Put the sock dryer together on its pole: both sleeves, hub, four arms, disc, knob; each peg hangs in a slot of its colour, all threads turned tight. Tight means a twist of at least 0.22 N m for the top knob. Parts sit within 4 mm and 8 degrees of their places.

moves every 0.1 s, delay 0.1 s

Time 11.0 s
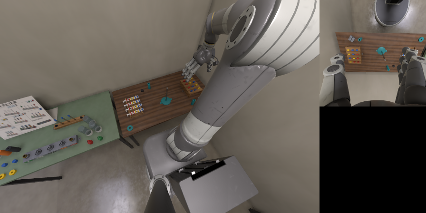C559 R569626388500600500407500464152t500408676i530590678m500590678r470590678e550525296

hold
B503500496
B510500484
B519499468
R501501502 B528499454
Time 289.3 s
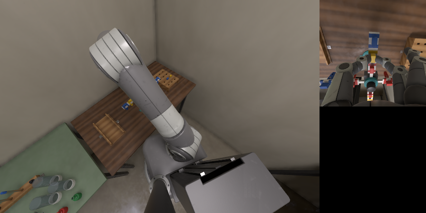C559 R450659400505600506565492576007t500485675i530594676m500515677r470594676e479546314

hold
hold
hold
Rt500511495m500483493
Rt500501500m500499500
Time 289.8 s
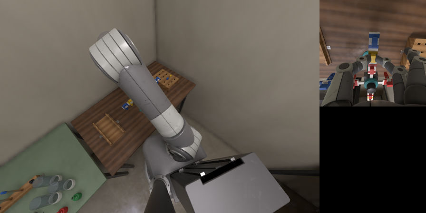C559 R450659400505600506565492576007t500485675i530594676m500516677r470594676e479546314

Rt500498500m500501500
Rt500497500m500502500
Rt500496499m500503499
Rt500492500i500509496m500506500r500509496
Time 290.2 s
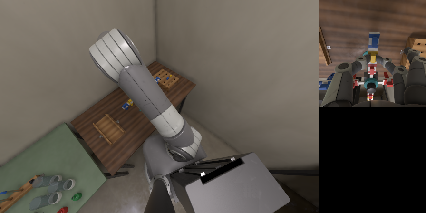C559 R450659400505600506565492576013t500481675i530594676m500518677r470594676e479546314

Rt500492500i500519490m500507500r500517491
Ri500518490m500504501r500517491
Ri500516490r500516489
Ri500513491r500515489
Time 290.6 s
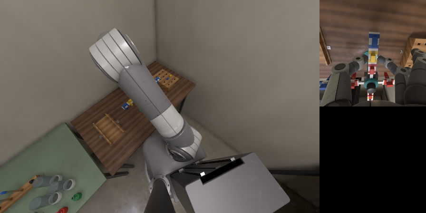C559 R450659400505600506565492576027t500474675i530613666m500524678r470612667e479546314

R500494500i500511492r500512491
R501483500i500507494r500508494
R507476504500498500500
R517476511500493500500r500501499
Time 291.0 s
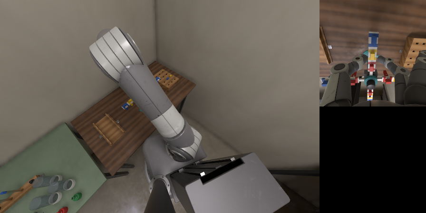C559 R451653401505600507564491576027t500474675i530622660m500524678r470624658e482544313

R529486521499488501500i500504496
R541501530498483501500
R547512533498479501500i500505496
R548516533498477501500i500503497
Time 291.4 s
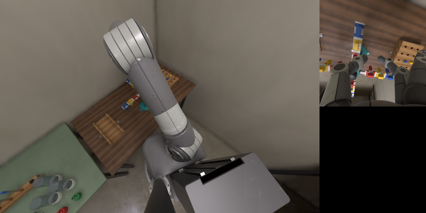C559 R467652412503600505543494590027t500474675i530622659m500524678r470624657e490543321

R548516533499476501500i500503497
R548518533499476501500e519514532
R547519533498475500500i500501499
R547518534498474500500
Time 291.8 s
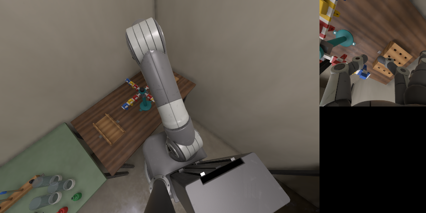C559 R488659427500600503506497600027t500474675i530625657m500524678r470624657e499549336

R547517534499474500500
R548517533499474500500
R546518532499474500500
R547519533499475499500
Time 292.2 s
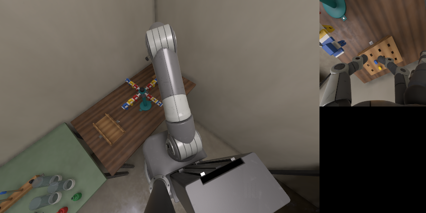C559 R509667441500600500466500594027t500474675i530625657m500524678r470624657e511559351

R546521533499476499500
R545524532499477499500
R540529528499479499500
R532534522500482499500
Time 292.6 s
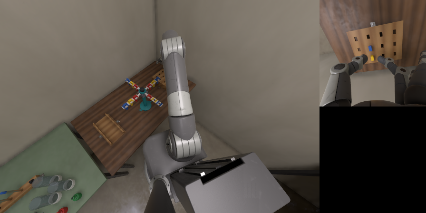C559 R529678455502600497436504576027t500474675i530625657m500524678r470624657e523577364

R521537515501487500500
R510536508501491500500
R503530503501495499500
R499523501
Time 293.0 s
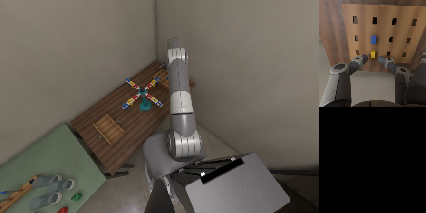C559 R535693459503600497425504566027t500474675i530625657m500524678r470624657e528590369

R499514500
hold
hold
Rt500503501m500497501
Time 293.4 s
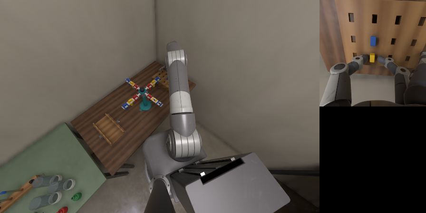C559 R535697460503600498425504566026t500474675i530625657m500523677r470624657e528591370

Rt500504501
Rt500504500m500496500
Rt500505500m500495500
Rt500506500m500495500
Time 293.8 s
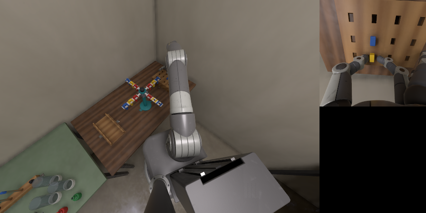C559 R535696460503600498425503566019t500477676i530625657m500520678r470624657e528591369

Rm500496500
Rt500505500m500496500
Rt500504500m500496501
R500502499t500501499m500501500
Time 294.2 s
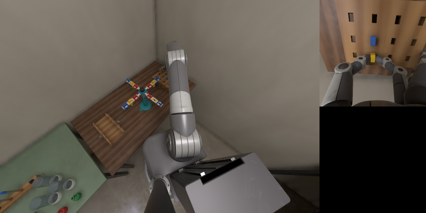C559 R535696460503600498425503566011t500482676i530625657m500517678r470624657e528591369

Rt500508496i500497503m500488495r500498502
Rt500516493i500493506m500477489r500494505
Rt500522490m500468484r500493506
R500500499i500492506m500469484r500492506
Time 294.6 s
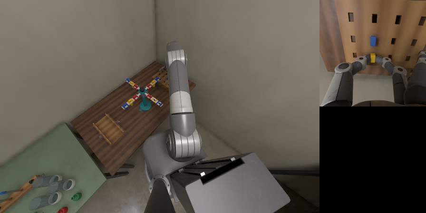C559 R535697459503600498425504566008t500484675i530619661m500515677r470620661e528591369

R500490499501500501500t500521490i500492506m500469484r500492506
R500478499502500503500i500492506r500492506
R501464499503500504500i500492505r500492505
R501456498503499504500i500492505r500492505
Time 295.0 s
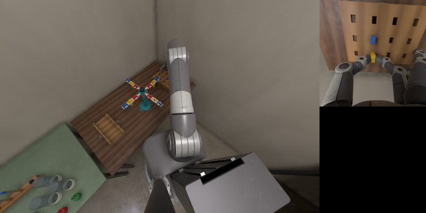C559 R535688459499600501425499566007t500484675i530611668m500515677r470611668e529583367

R497450491502494503500i500492505r500492505
R492449481501487502500i500492505r500492505
R488456468501483501500i500492504r500492504
R484465457500481501500
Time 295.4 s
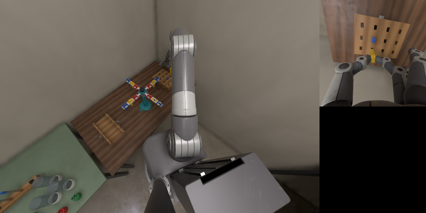C559 R532667451496600504415494552007t500484675i530601674m500515677r470601674e530563356

R481472451499479500500
R480477449498477500500i500496502r500496501e495460463
R479480448498476500500
R479481448499476500500
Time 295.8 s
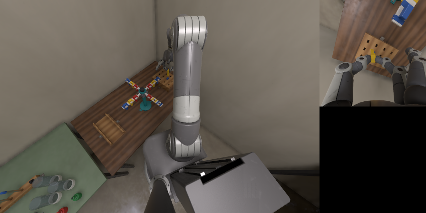C559 R523656429494600502402494520007t500484675i530596676m500515677r470595676e529544339

R480481447499475500500
R480481447498475500500
R479482448498475500500
R479482448498475500500
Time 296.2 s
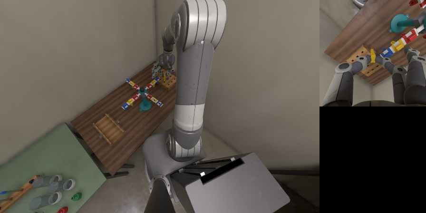C559 R514648406494600500402494482007t500484675i530595677m500515677r470594676e529532320

R480481447499475499500
R480481447499476500500
R479482447498477500500
R479483448498479500500
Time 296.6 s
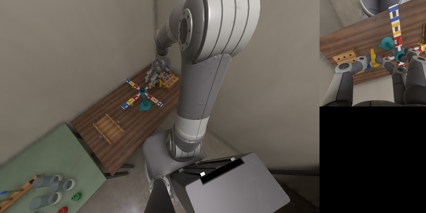C559 R505640383495600498415495448007t500484675i530595677m500515677r470594676e529524299

R480486451498481500500
R482491455499483500500
R486501465499487500500
R490511475498491500500
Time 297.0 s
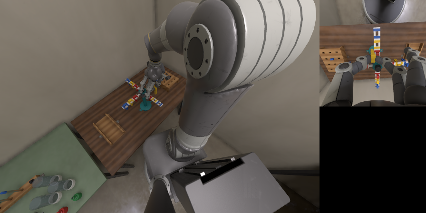C559 R498636363496600497431495428007t500484675i530595677m500515677r470594676e529521283

R494516487
R498516496499499500500
R500509500
R500503500
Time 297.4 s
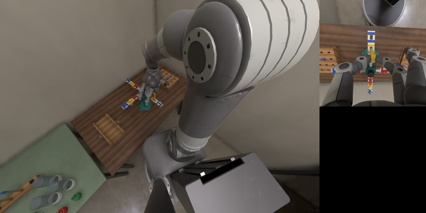C559 R497642360496600496434494425007t500484675i530595677m500515677r470594676e529522284

R500500500
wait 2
R501501502499499499500
R502502503497498498500
R501504503
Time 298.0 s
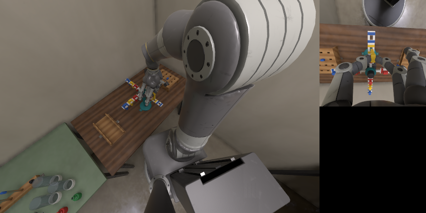C559 R497643360497600494434494425007t500484675i530595677m500515677r470594676e529522287

R500504501
R500505499
R500507500
R500509501
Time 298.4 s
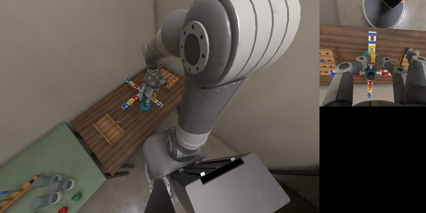C559 R497645361498600493435493424007t500484675i530595677m500515677r470594676e528522289

R500511500
R500515499
R500519499
R500519499
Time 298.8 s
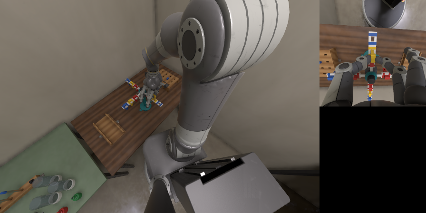C559 R497651361498600493435493424007t500484675i530595677m500515677r470594676e528523293

R500518499
R500514499
R500509499
R500505500
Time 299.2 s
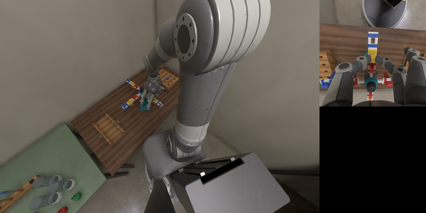C559 R497658360498600493435493424007t500484675i530595677m500515677r470594676e527524297

R500502500
R500501500
hold
hold
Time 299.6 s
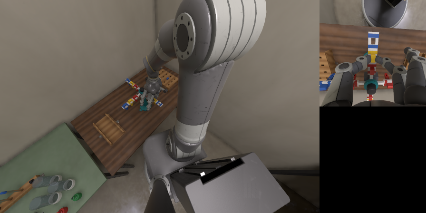C559 R497659360498600493435493424007t500484675i530595677m500515677r470594676e527524298

Rt500515493m500476489
Rt500505498m500491497
Rt500499500m500501500
Rt500498500m500502500
Rt500497500m500503500
Rt500496500m500503500
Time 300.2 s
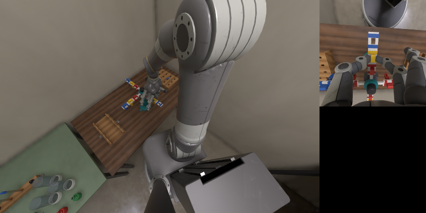C559 R497659360498600493435493424012t500482675i530595677m500518677r470594676e527524298

Rt500492500i500515492m500507500r500513493
Ri500522487m500505500r500520489
Ri500522486
Ri500515489r500518488
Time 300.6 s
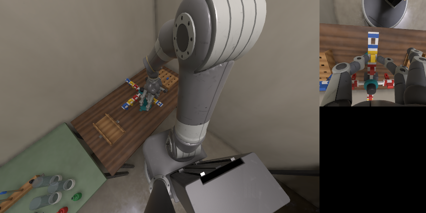C559 R497659360498600493435493424024t500475676i530610668m500523677r470608669e527524298

R500498500i500510492m500501501r500512491
R500488500i500507494r500509493
R501477502r500505496
R505473513500504500500
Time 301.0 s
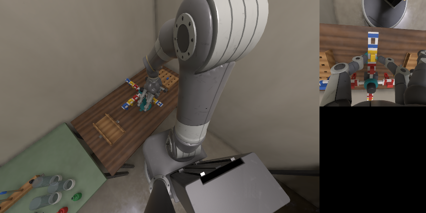C559 R497655360498600493435494424027t500474676i530623658m500524678r470623659e528523294

R510476528500510500500i500501499
R515486545501516499500
R519497555501520499500
R519503559501522499500i500501500
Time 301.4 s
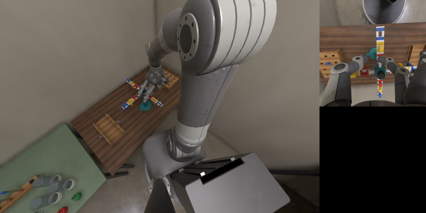C559 R502647375498600495422495437027t500474676i530624657m500525678r470625657e528525302

R520506560501523499500
R520507559502525498500
R520507559502526498500
R519507559502526498500
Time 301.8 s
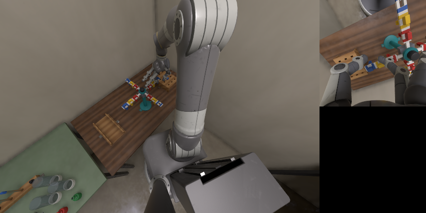C559 R510649401498600496405497470027t500474676i530625657m500524678r470625657e528533322

R520508560502526498500
R520509559502526498500
R519511558502526498500
R518520556502525498500
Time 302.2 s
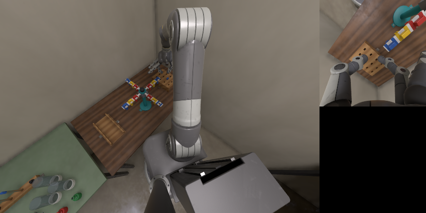C559 R519653427500600497400500510027t500474676i530625657m500524678r470625657e526546341

R516530551502525498500
R513543540501524498500
R509552528501522498500
R504556515501520498500
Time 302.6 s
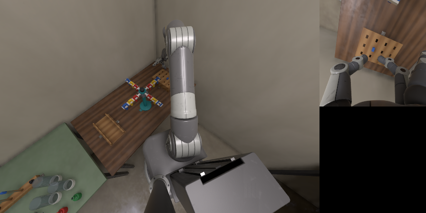C559 R526668447502600497411503545027t500474676i530625657m500524678r470625657e525567358

R501554506502517499500
R499547501502512499500
R500539499501507500500
R499530499501503500500
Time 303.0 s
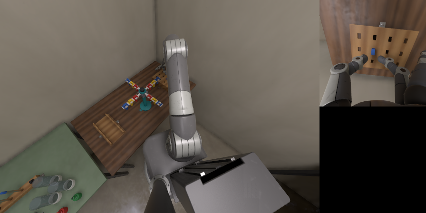C559 R527689450503600497424505565027t500474676i530625657m500524678r470625657e523578364

R500521500
R499511500
hold
hold
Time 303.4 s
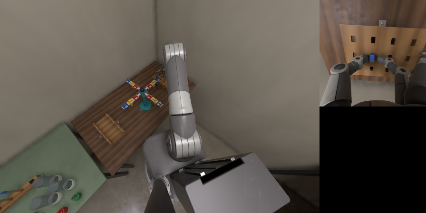C559 R526697450503600497425504566026t500474676i530625657m500523678r470625657e523580365

Rt500504500m500496500
hold
hold
Rt500504501m500496501
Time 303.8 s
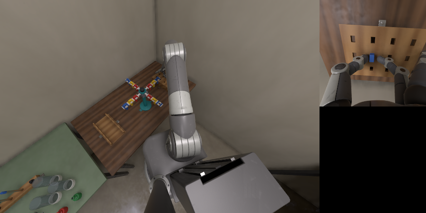C559 R526697450503600498425503566021t500477675i530625657m500521677r470625657e523580365

Rt500504501
Rt500504500m500497501
Rt500506500m500495500
Rm500495500
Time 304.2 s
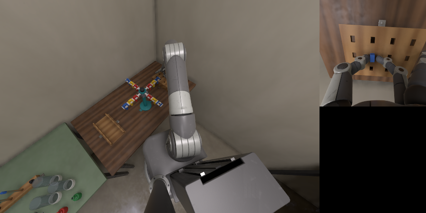C559 R526697450503600498425503566015t500480676i530625657m500519678r470625657e523580365

Rt500501500m500495500
Rt500504498i500499501m500494498
Rt500512494i500496504m500482492r500497503
Rt500520491i500493506m500472486r500493506
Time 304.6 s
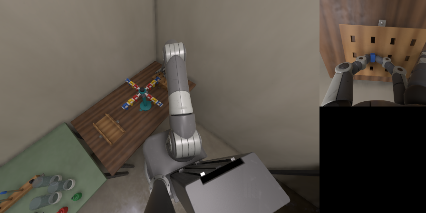C559 R526697450503600498425503566010t500482676i530625657m500516678r470625657e523580365

R501495499500500500500t500521490i500491507m500470485r500492507
R501483499501500502500t500521490i500490508m500469484r500492506
R501468499503500503500t500521490i500493505r500492506
R501456498503500504500i500497502r500492506
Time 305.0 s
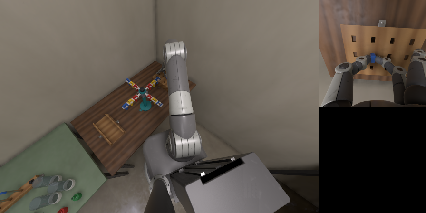C559 R527692450501600499425501566007t500484675i530611668m500515677r470616665e525574362

R500448494502496504500i500498501r500492505
R498443488502488503500i500497502r500492505e505462476
R495445476501481502500i500496503r500496503
R491453463500478501500i500495503r500494503
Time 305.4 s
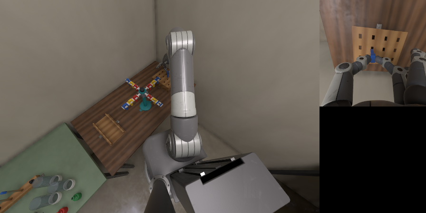C559 R526669446496600504417494556007t500484675i530608670m500515677r470606671e528557351

R490463452499477500500i500498501r500496502
R489471446499475499500i500501499r500499500
R487477442499474499500i500499500r500497501
R486481441498473500500
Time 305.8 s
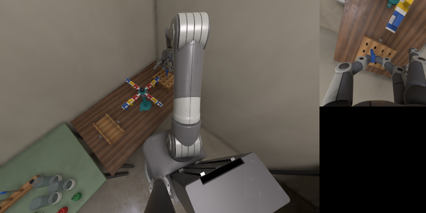C559 R521653425495600503403494522007t500484675i530606672m500515677r470603673e529539332

R487483441498472500500i500496502r500495502
R487483440498472500500i500495502r500495502
R487482440498473500500
R487482440498473500500i500495502r500497502
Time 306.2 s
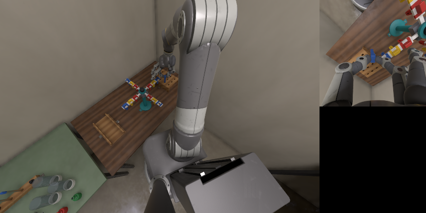C559 R516645399494600500402494481007t500484675i530600674m500515677r470597675e531527310

R486483440498473499500i500495502r500498501
R486483440499474499500
R487485442499477500500
R488488444498479500500
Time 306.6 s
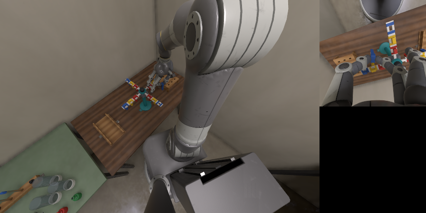C559 R510638373496600499417496444007t500484675i530595676m500515677r470595676e530522285

R489496452498482500500
R491506463498487500500
R494514476498491500500
R498517490
